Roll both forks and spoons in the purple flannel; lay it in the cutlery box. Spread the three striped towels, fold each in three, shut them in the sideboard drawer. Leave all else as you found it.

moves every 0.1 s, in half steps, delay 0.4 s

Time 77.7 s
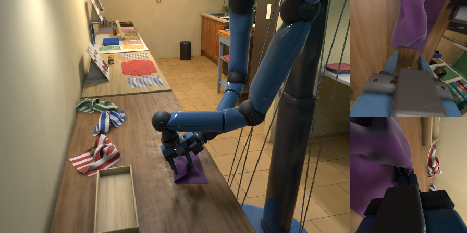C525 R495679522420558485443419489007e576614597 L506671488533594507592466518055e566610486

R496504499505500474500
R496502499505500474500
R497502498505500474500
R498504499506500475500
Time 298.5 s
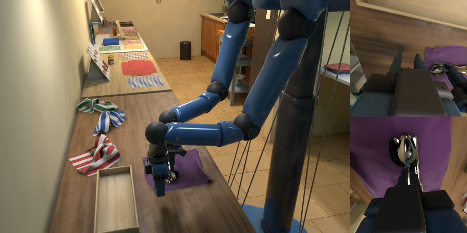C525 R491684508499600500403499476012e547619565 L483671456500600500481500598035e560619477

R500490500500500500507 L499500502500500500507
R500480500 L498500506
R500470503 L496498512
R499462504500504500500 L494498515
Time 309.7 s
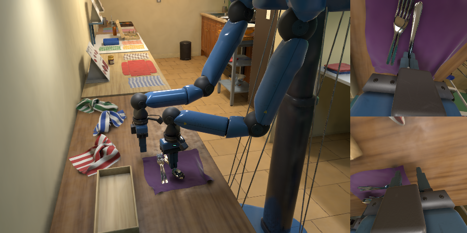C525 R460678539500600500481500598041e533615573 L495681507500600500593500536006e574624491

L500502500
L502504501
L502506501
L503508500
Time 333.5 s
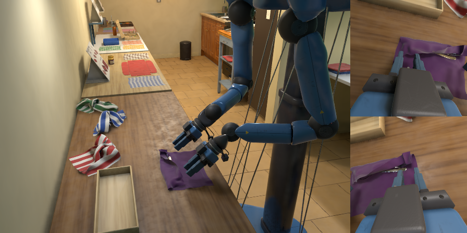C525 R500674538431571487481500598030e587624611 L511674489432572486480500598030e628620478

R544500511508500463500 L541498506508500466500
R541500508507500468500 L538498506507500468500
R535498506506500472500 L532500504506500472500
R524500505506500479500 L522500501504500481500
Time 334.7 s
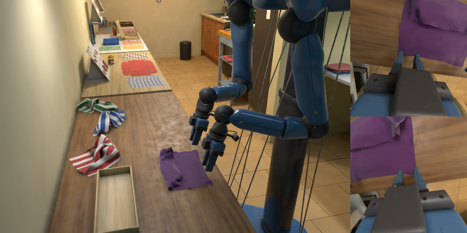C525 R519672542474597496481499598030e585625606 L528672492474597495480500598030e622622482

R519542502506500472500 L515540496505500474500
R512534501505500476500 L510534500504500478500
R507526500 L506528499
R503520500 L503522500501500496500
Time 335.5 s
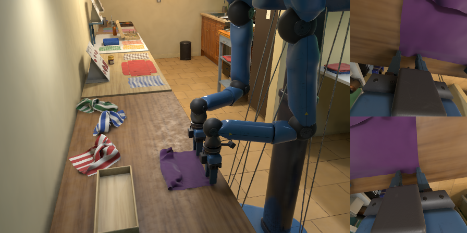C525 R524686542500600500481500598040e580626599 L533686490500600500480500598040e613625485

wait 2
R500504500501500498496 L500504500500500500496
hold
R500504500500500500500 L500504503
hold
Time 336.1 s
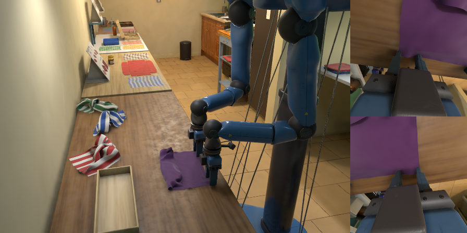C525 R524687542499600500481500598040e580626599 L533687490500600500480500598040e613625485

R502504501500500500496 L500504500500500500496
L500504500500500500496
R502504501501500498496 L500504500500500500496
L501504498500500500496
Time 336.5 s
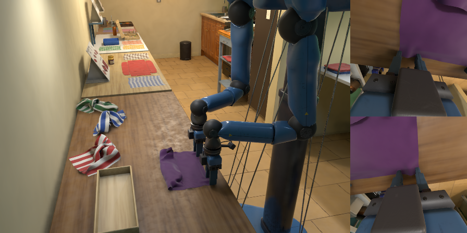C525 R524687542500600500481500598036e580626599 L533687491500600500480500598036e613625485

R500504500500500500496 L501504498500500500496
L501504498501500498496
R500504503501500498496 L500504500501500498496
L500504500498500499496
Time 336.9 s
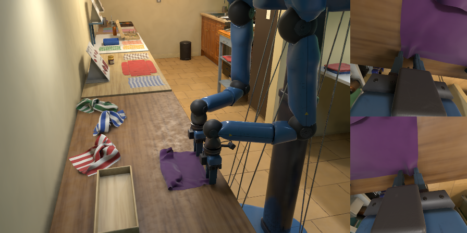C525 R524687542500600500481500598028e580626599 L533687491499600500480500598029e613625485

R499504502500500500496 L500504500500500500496
L500504500500500500496
R502504501500500500496 L500504500500500500496
L500504500500500500496
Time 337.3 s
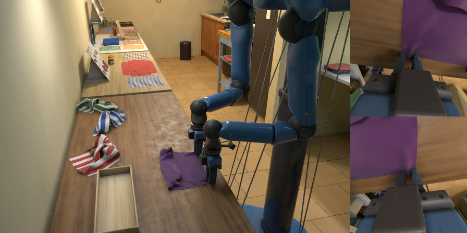C525 R524687542500600500481500598021e580626599 L533687490500600500480500598021e613625485

R500504500501500498496 L501504498500500500496
L501504498500500500496
R500504503502500501497
L501504498498500499497
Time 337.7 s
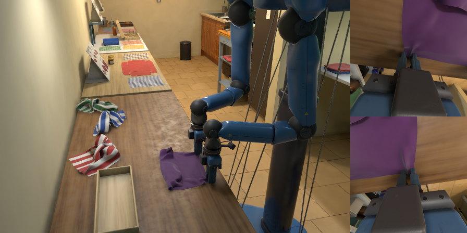C525 R524687542500600500481500598013e580626599 L533687491500600500480500598013e613625485

R499504504501500498497 L501504498
L502504497498500499497
hold
L502504494
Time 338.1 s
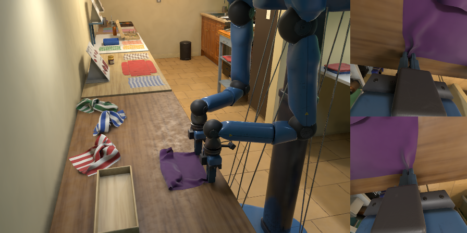C525 R524687541499600500481500598004e580626599 L533687491499600501480499598005e613625485

hold
R500504507504502501505 L501504496
L501504498498498499505
R501504506 L501504498
L501504498
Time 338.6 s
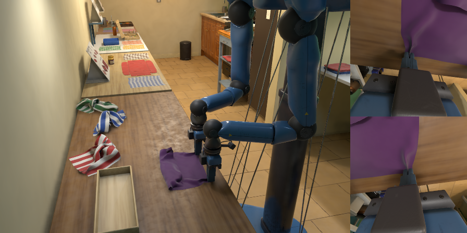C525 R524687541500600499480501598002e580626599 L533687491499600501481499598002e613625485

L500504500
L500504500
R500504503 L502504501
L500504503
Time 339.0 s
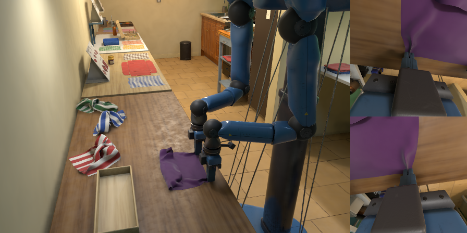C525 R524687541500600500481500598002e580626599 L533687492500600501480499598002e613625485

hold
R500504503500500500500 L500504503
hold
hold
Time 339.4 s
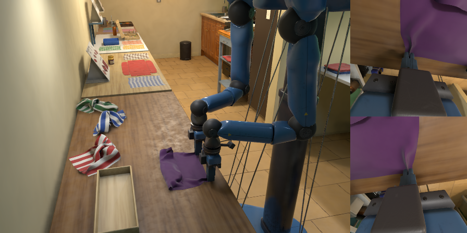C525 R524687541500600500481500598002e580626598 L533687492500600500480500598002e612625485

L500504500
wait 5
R500500500 L499500502
R499494502 L499496502
R496484499 L496486502
R491476498 L494476501
R487472498 L490470500499500502500
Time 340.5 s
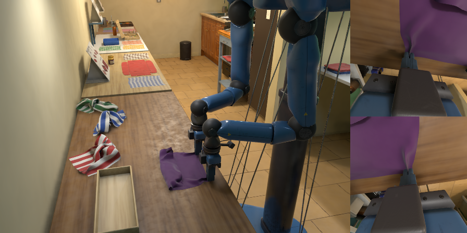C525 R524687541499600500481500598002e580626599 L533687493500600500480500598002e612625485

R485468496500500503500 L486468499
R482468497499500504500 L481468498500500503500
R478470499 L480470497499500504500
R478472499500500503500 L477472498
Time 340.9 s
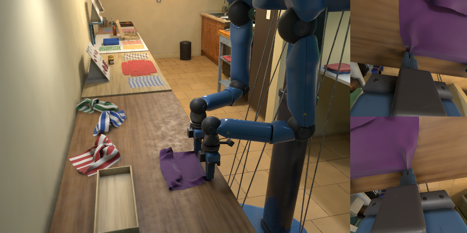C525 R523684541500600500481500598002e579626598 L532684493500600500480500598002e612625485

R475474496 L475474496499500502500
R474478495 L474478495
R471478496 L471480496
R470482497 L469482494
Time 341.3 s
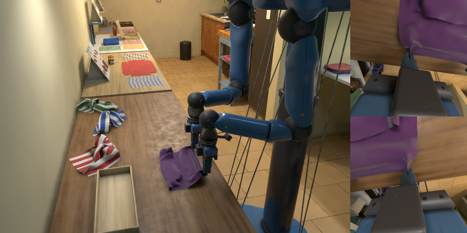C525 R518676541497600500481500598002e577626595 L527676493497600499480500598002e607626485

R468484496 L468482493
R468488496 L466486495501500498500
R468490493501500498500 L468490496
R466492495501502496500 L468492496501500496500
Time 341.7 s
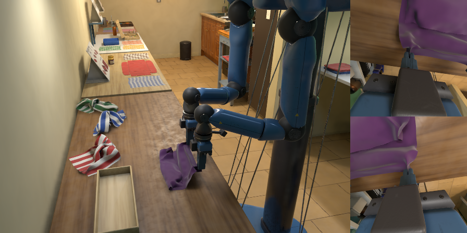C525 R513672540497600500481499598002e574627592 L522672492497600499480500598002e603626486

R466492495502502494500 L466494495502500494500
R466494495502500494500 L465494496502500494500
R465496496501500496500 L465496496501500496500
R466498495500500493500 L466498495499500494500
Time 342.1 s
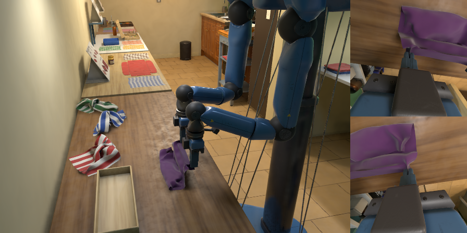C525 R506669539497600500481499598002e568626588 L515669491498600500480500598002e594627486

R468500496500500493500 L468500496500500493500
R466502495502500491500 L468502496502500491500
R466506495502500491500 L468506493503500490500
R468508496502500491500 L468508493503500490500
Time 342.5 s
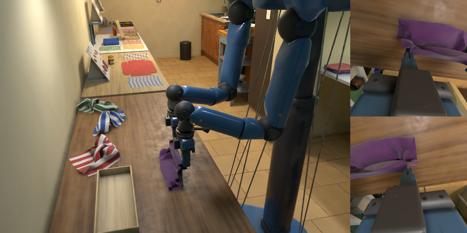C525 R498668538502600501481499598002e561625583 L507668490502600501480500598002e584626487

R469510494502500491500 L468510496502500491500
R471512496503500490500 L471512496502500491500
R472514497504500488500 L474514495503500490500
R474518495502500487500 L475518496504500488500
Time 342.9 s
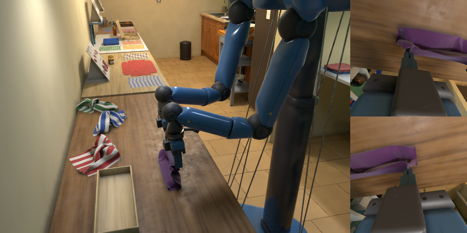C525 R491668537509600502481500598002e552623578 L500668489509600502480500598002e573624487

R475520496501500488500 L475520496502500487500
R475520496501500488500 L474520495502500487500
R476522495502500487500 L475522496502500487500
R476522495504500488500 L478524496501500488500
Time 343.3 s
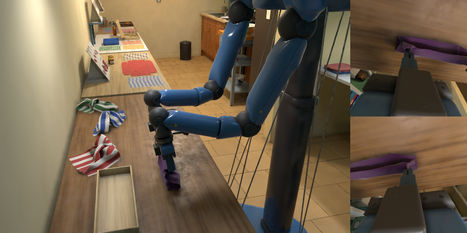C525 R484671536518598504481499598002e542619574 L493671488517598503480500598002e562621486

R479524494503500490500 L479524494503500490500
R484522495502500491500 L484522495503500490500
R488520499500500493500 L488520499502500494500
R493514500501500496500 L493514500501500496500
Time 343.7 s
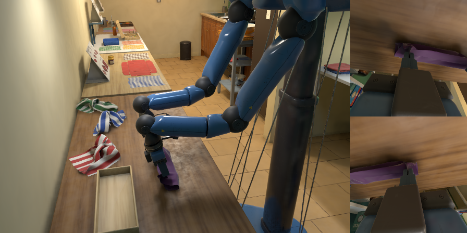C525 R478677535529595506481500598002e529612568 L487677487529595506480500598002e548613485

R497508500 L496508499
R500502500500500500500 L498502499
hold
hold
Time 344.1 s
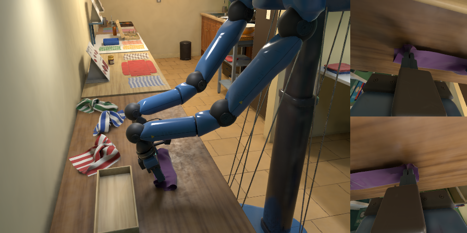C525 R475682534535593507481499598002e523606565 L484682486536593507480500598002e541609484

R500500500
R500500500500500500528 L500500500500500500528
hold
hold
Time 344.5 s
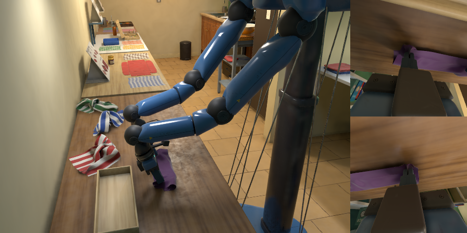C525 R474683534536593508481499598002e521605565 L483683486537593507480500598002e539607484

hold
hold
hold
hold
R500500500
